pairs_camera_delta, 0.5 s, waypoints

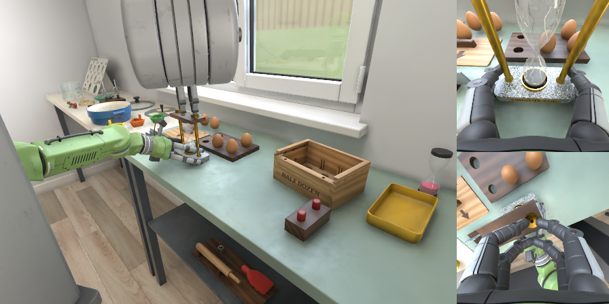R -125 -129 774, 4 90 43, 29 40 -87, 9, tips 19 -13 145, 18 13 145, -18 6 143, -18 -6 143. L -145 -7 872, 67 9 73, 69 29 -67, 102, tips 18 63 149, 18 -55 151, -18 -73 146, -18 79 144. Base. Camera 390, -4 -90 -43

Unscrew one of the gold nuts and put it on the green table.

R: position x=+17 y=+8 z=-10 rotation rx=-3.0 ry=-60.4 rz=-28.7 grip=-9 thumb thumb_x=+0 thumb_y=+11 thumb_z=-4 index index_x=+0 index_y=-17 index_z=-7 middle middle_x=+0 middle_y=-13 middle_z=-6 ring ring_x=+0 ring_y=+12 ring_z=-6 | L: position x=+0 y=+0 z=-1 rotation rx=-0.1 ry=+0.0 rz=+0.2 grip=-16 thumb thumb_x=+0 thumb_y=-3 thumb_z=+0 index index_x=+0 index_y=+16 index_z=+1 middle middle_x=+0 middle_y=+25 middle_z=+6 ring ring_x=+0 ring_y=-31 ring_z=+9 | base forward=+0 left=+0 turn_left=+0.0
